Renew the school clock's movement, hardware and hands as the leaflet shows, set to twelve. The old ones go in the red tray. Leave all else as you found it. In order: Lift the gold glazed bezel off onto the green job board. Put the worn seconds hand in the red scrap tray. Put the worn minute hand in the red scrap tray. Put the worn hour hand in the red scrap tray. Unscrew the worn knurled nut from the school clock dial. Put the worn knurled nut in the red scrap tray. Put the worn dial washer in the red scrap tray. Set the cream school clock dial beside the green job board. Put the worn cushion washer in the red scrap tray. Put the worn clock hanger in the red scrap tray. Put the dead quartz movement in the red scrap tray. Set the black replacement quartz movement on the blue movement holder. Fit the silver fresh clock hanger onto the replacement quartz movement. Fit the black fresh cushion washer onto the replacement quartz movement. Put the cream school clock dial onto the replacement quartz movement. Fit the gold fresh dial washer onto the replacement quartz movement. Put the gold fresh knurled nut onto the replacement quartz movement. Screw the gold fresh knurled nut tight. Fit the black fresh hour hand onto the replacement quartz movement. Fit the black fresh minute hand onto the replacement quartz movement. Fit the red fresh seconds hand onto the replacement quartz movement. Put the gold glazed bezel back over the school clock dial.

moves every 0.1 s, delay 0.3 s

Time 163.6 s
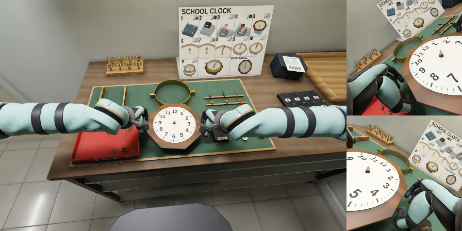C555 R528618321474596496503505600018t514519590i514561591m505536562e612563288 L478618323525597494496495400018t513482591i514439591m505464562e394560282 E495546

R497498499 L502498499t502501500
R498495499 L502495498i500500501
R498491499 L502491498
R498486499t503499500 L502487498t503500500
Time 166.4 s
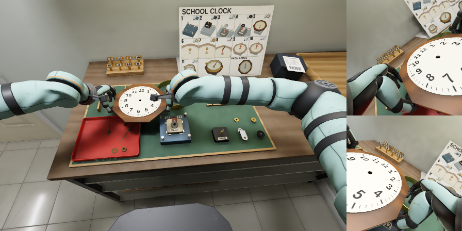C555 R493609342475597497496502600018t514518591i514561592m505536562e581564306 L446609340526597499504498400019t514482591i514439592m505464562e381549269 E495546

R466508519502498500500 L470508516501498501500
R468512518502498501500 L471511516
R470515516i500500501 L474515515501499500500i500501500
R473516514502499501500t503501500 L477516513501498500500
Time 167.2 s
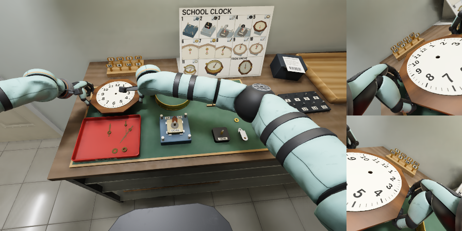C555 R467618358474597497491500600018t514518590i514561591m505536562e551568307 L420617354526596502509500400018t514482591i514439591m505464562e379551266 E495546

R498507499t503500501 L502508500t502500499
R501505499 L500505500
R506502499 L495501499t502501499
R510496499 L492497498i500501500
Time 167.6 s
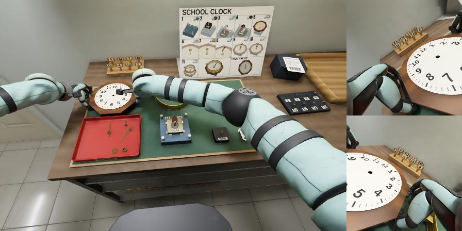C555 R462624361474597498490500599018t514518590i514561592m505536562e543570305 L415624356526597503510500400018t514482591i514439592m505464562e380554267 E495546

R511489500t500500499e509494505 L491492498t500501500
R512481499t498503500i500498500e512490506 L496484497t498504501i500496500
R515473496t497503499i500497499e518488506 L506476494
R522466494t498501500i500498500e526486507 L518470491
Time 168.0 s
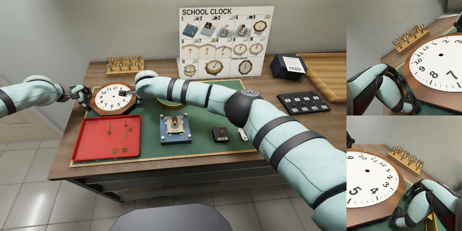C555 R465624361474597498490499599018t517518591i514560592m505536562e545571306 L412624356526597503510501400018t516482590i514440591m505464562e380555266 E495546

R531464490e535485506 L532468486t499501500
R539467487t500502499i501497499m500500499e542485503 L541469483
R544473483t500501500i500499500m500500501 L546472482500501500500
R547483479t500502499i500497499m501500500 L548478482501508501500
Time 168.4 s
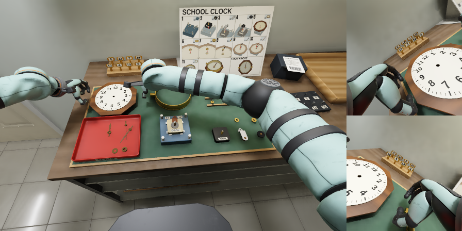C555 R473612360474597499490499599014t514520590i514558591m505536562e555566309 L417614353525597504510501401024t514486591i514436592m505464562e378550264 E495546

R548492478t500500501i500500501m500500501 L549484482502522503500
R549498477 L549490482503532504500e509496513
R549500476 L551495481504535504500
R549500476 L552498481504536505500
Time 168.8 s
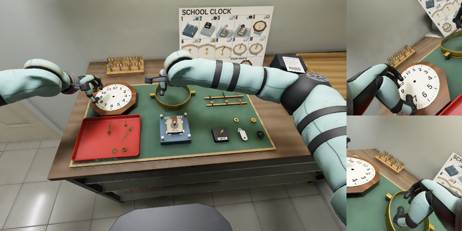C555 R492602352474596499490498599012t514522590i514556591m505536562e575561308 L436604346524597503500503400024t513486590i514436592m505464562e378545266 E495546

R549500476 L553499480504536505500
R549501475 L553498480504536505500
R548502474 L553498481504536504500
R541503476500495499500 L553498481503536504500
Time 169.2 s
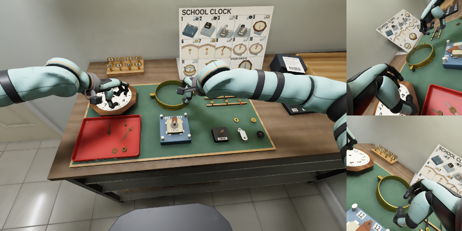C555 R513602342474596499490498599012t514522591i515557592m505536562e597559300 L458602338516599498449506414024t513486590i514436592m505464562e383545272 E495546

R529503481502483498500e528484471 L552499480504536505500
R519503486503472496500 L550501480504533504500
R513503488504467495500 L546505482503529504500
R510503489504466496500 L538509485502521503500
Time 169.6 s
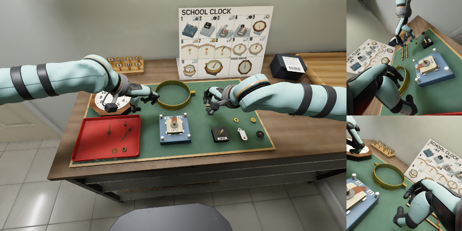C555 R531604332475597498483497599012t514522591i515557592m505536562e615555286 L481602330507600497412505453024t513486590i514436592m505464562e393547283 E495546

R510503489504465496500 L526511489501510501500
R509502488505465496500 L515509493
R507502488505466497500 L505504496
R507503489505465496500 L500500498
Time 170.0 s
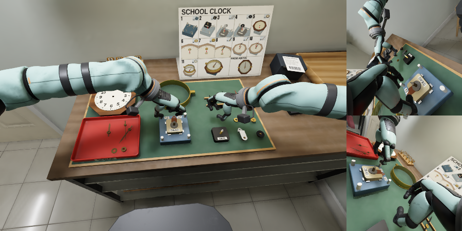C555 R538606327484598494438495579012t514522591i515557592m505536562e622548277 L500605323500600500401500490024t513486590i514436592m505464562e409552293 E495546

R507503489505465496500
R506504488504466496500
R506505489504467496500
R505506491503473497500
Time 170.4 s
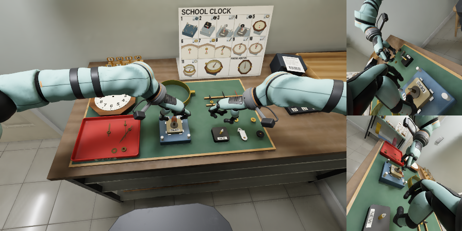C555 R542608322493600496407495536012t514522591i515557592m505536562e624545275 L503607322501600500400501491024t513486590i514436592m505464562e412554295 E495546

R503510494502484498500
R501510496501494499500
R500505498
hold
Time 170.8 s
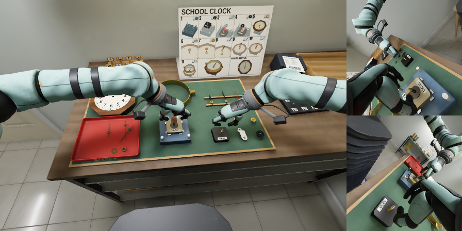C555 R545611318498600500400498494012t514522591i515557592m505536562e623549277 L503607322501600500400501491024t513486590i514436592m505464562e412554294 E495546

hold
L499505499
L499512499
L499514499
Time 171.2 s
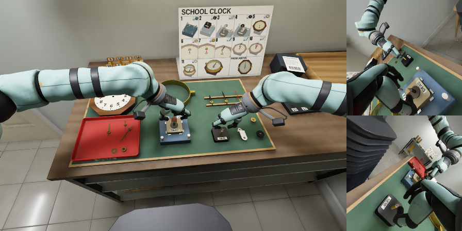C555 R545613318499600500400499491012t514522591i515557592m505536562e622551277 L503607322501600500400501490024t513486590i514436592m505464562e412554294 E495546

R499498499500499500500 L499513500
L499511499
L499509499
hold
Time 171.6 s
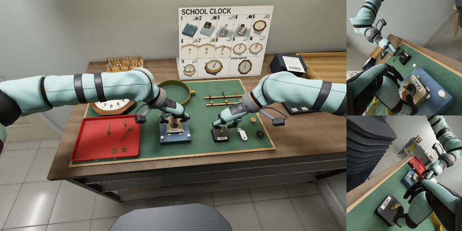C555 R545613318499600500400499491012t514522591i515557592m505536562e622551277 L503613322501600500400501490024t513486590i514436592m505464562e412557294 E495546

L500500499
Lt500497500i500503500
Lt500495500i500505500
hold
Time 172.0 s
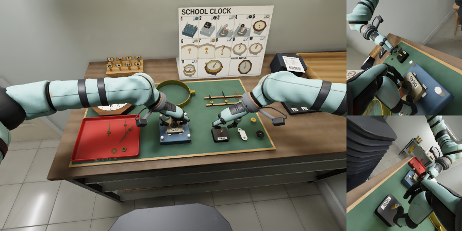C555 R545613318499600500400499490012t514522591i515557592m505536562e622551277 L503616322501600500400501491024t513486590i514436591m505464562e413559294 E495546

Li500505500
Li501505500
Lt501498500
Lt501497500i501504501
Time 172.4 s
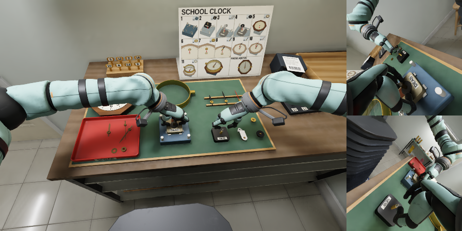C555 R545613318499600500400499490012t514522591i515557592m505536562e622551277 L503616322501600500400501490018t513482591i514440591m505464562e413559294 E495546

Lt501500500i499500500
L499499498t500498499i500502499m500500499
Li500503498m500500498
Lt500496499i501505499m500500497
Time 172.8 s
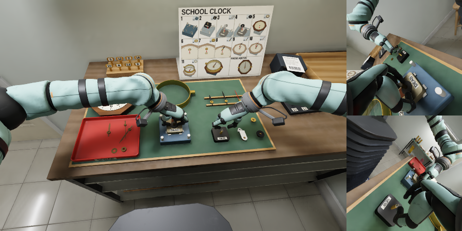C555 R545613318499600500400499490012t514522591i515557592m505536562e622551277 L503616322501600500400501490014t514480591i515444592m505464562e413559294 E495546

hold
L499498499i501505499m500500497
L499496499t500496499i501505498
L499492499t500495498i501506497m500500497
L499487499t500494497i501508497
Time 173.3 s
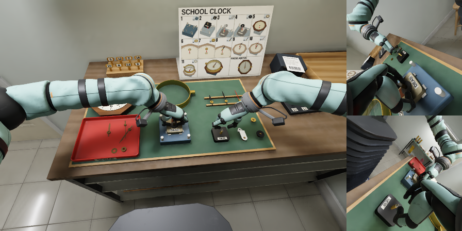C555 R545613318499600500400499490012t514522591i515557592m505536562e622551277 L503616322501600500400501490013t514479590i515444591m505463560e413559294 E495546

L499483499
L499482499t501493497i501508497m500500498
L499483498
L500489498
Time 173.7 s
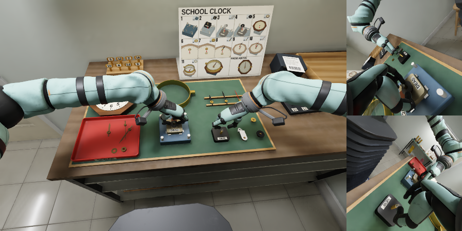C555 R545613318499600500400499490012t514522591i515557592m505536562e622551277 L503613322501600500400501490012t514479591i515445591m505463557e413558294 E495546

L500495499t501492497i502509496m500499498
hold
hold
L492499497
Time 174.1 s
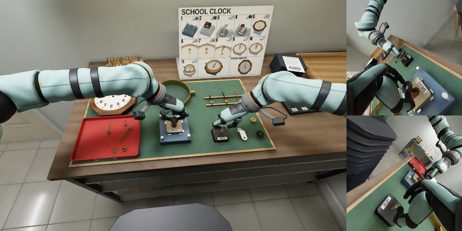C555 R545613318499600500400499490012t514522591i515557592m505536562e622551277 L503607322501600500400501490012t514479591i514445592m505463555e412554294 E495546

L485498494e486497494
L476497491e479495490
L468497488
L462498486
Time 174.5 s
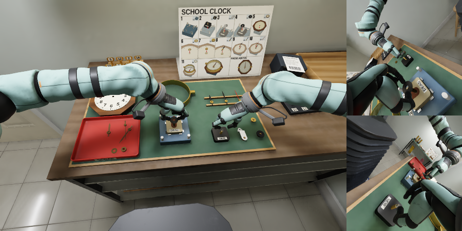C555 R545613318499600500400499490012t514522591i515557592m505536562e622551277 L501607322501600500400501490013t514479591i515445592m505462553e411554294 E495546

L459498485
L458497485
L458498485
L458501485
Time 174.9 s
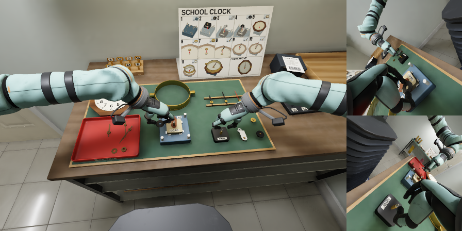C555 R545614318499600500400499490012t514522591i515557592m505536562e622551277 L489607317501600501400501490013t514479591i515445592m505462553e399552287 E495546

L458504485
L459509485
L460514486
L463519487
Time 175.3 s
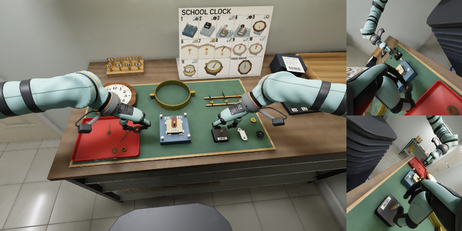C555 R545614318499600500400499490012t514522591i515557592m505536562e622551277 L470607311501600501400501490013t514479591i515445592m505462553e385550275 E495546

L466521488
R500499499 L470519489
L476516491
L485515494
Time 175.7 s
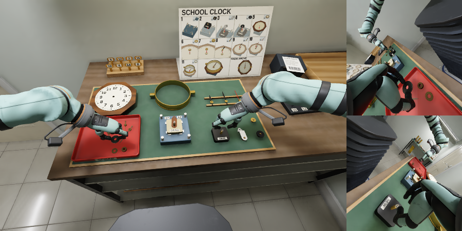C555 R545614318499600500400499490012t514522591i515557592m505536562e622551278 L453613305501600501400501490013t514479591i515445592m505462553e375550261 E495546

L492513496
L497512498e501504502
L500511499t501494497i501507497
L501506500500499500500t500498499i500502499
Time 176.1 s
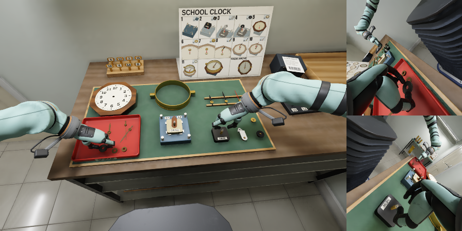C555 R545614318499600500400499490012t514522591i515557592m505536562e622551278 L443621302501600501400501490013t514479591i515445592m505462553e372552253 E495546

L500501499500498500500t500501500i500499500
L500498499500499500500t500502500
L500498499500501500500t500503500i500498500
L500499499500500500500t499504500i499495500m500500501
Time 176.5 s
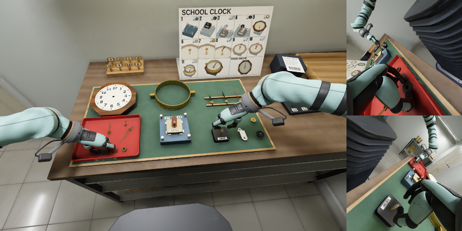C555 R545614318499600500400499490012t514522591i515557592m505536562e622551278 L442626302501600500401501490013t514479591i515445592m505462553e372554253 E495546

L501497499t500503500i499495500m500501505
L502490500500499500500t500501500m500501506
L504481501m500501506
L512472503m500500504
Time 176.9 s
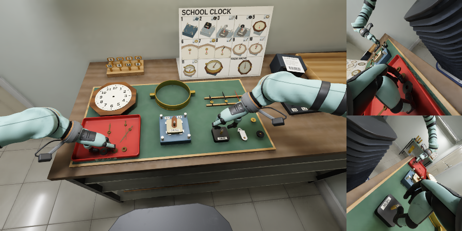C555 R545614318499600500400499490012t514522591i515557592m505536562e622551278 L442626302501600500401501489017t514481591i515443592m505462553e372553253 E495546

L522466508m500500503
L531465512
L537468515
L543477517501501500500
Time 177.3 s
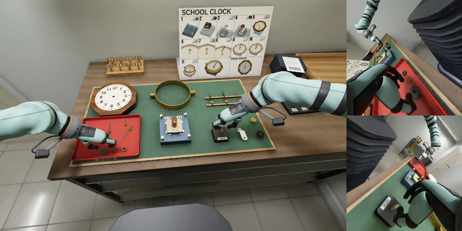C555 R545614318499600500400499490012t514522591i515557592m505536562e622551278 L444619303501600500401501488019t514483591i514439592m505464560e372550254 E495546

L547487518e528501541
L549493519e533504541
L550496519e537507539
L550497519e539507535
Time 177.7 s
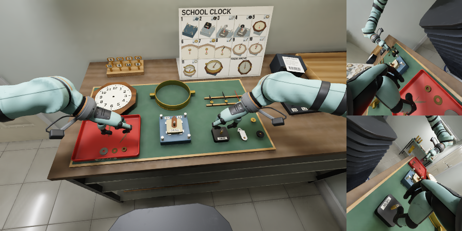C555 R545614318499600500400499490012t514522591i515557592m505536562e622551278 L460606309500600500401500489019t514483591i514439592m505464562e379548267 E495546

L549498519e542506532
L547498518e542505527
L543500516e540506522
L530505511501500499500e530508514
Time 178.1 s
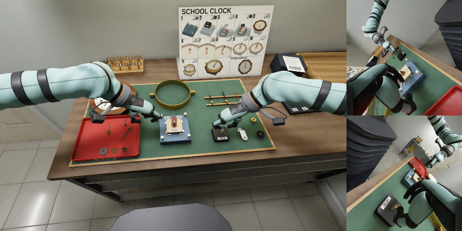C555 R545613318499600500400499490012t514522591i515557592m505536562e622551277 L482604318500600500401500490019t514483591i514439592m505464562e395550284 E495546

L516509506
L506507502
hold
hold
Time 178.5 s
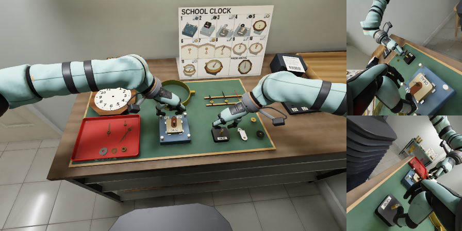C555 R545613318499600500400499490012t514522591i515557592m505536562e622551277 L500605325500600500401500490019t514483591i514439592m505464562e411552294 E495546

hold
L500506499500504500500
L501512499500507500500
L501515499500507500500
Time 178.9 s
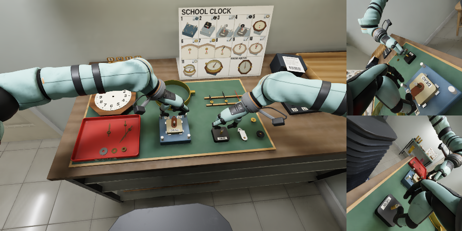C555 R545613318499600500400499490012t514522591i515557592m505536562e622551277 L502607326501600500401501490019t514483591i514439592m505464562e413553295 E495546

L501514499500506500500
L500512499
L500509498
L499505498
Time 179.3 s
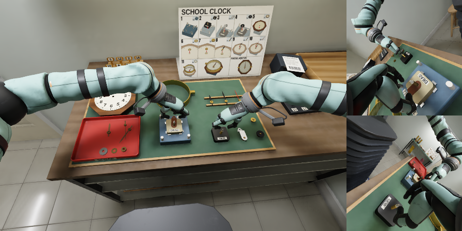C555 R545614318499600500400499490012t514522591i515557592m505536562e622551277 L503612326501600500400501498019t514483591i514439592m505464562e415558295 E495546

hold
Lt501497499i500503500
Lt501495499i500505500
Lt501495500
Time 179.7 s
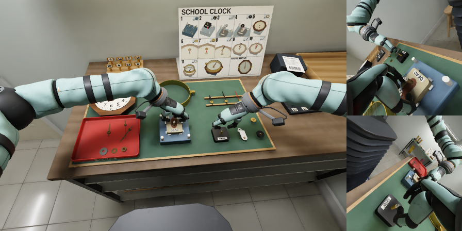C555 R545613318499600500400499490012t514522591i515557592m505536562e622551277 L503616326501600500400501500019t514482591i514439591m505464562e416561295 E495546

Li500504500
Li500504501
Lt500498500i500504501
Lt500498500i500504501
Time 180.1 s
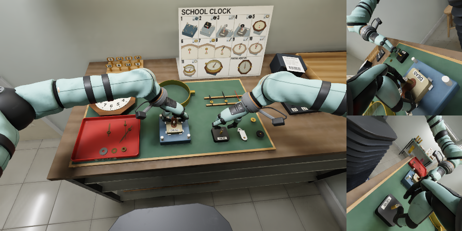C555 R545614318499600500400499490012t514522591i515557592m505536562e622551277 L503617326501600500400501500013t514479590i514443591m505464562e416561295 E495546

Lt500497500i500504500
Lt500497500i500504500
Lt500499499i500501499
Lt501497498i501504498m500500498
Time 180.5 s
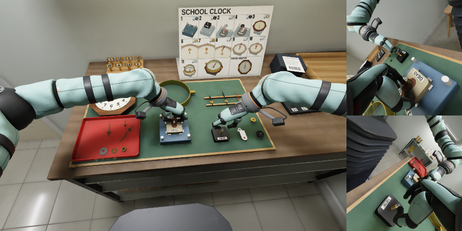C555 R545614318499600500400499490012t514522591i515557592m505536562e622551277 L503617326501600500400501500008t514476590i515447591m505464562e416561295 E495546

Lm500500497
Lt501496499i501505499
Lt500496499m500500497
L499499499
L499497499
L498493499t500496498m500500497
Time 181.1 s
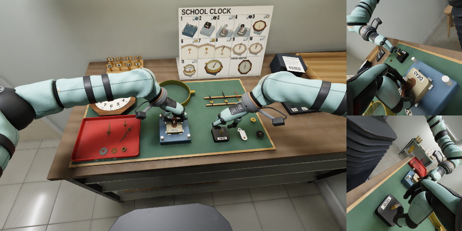C555 R545614318499600500400499490012t514522591i515557592m505536562e622551277 L503617326501600500400501500008t515476590i515447591m505464559e416561295 E495546

L498487499
L499482499
L500481498m500500498
L500482498t500497499i500503499m500499498
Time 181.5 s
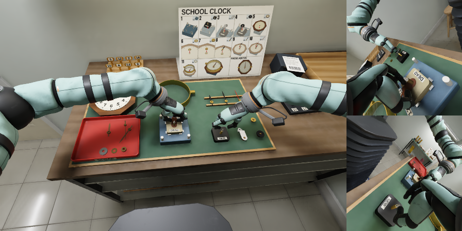C555 R545614318499600500400499490012t514522591i515557592m505536562e622551277 L503615326501600500400501500008t515476591i515448592m505464557e416560295 E495546

L499488499t500501502i500500502m500500508
Lt500498502i500503502
Lt500497501i500503501
L499499499t500495500i501505499
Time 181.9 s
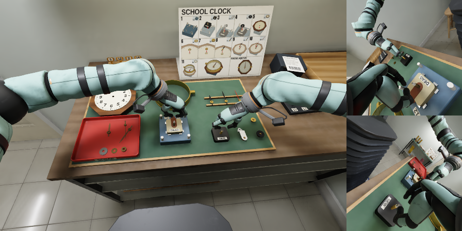C555 R545613318499600500400499490012t514522591i515557592m505536562e622551277 L503608326501600500400501500002t515472589i516452590m505463554e415556295 E495546

Lt500495500
Lt500496500i500502500
Lt500496500
Lt500498500
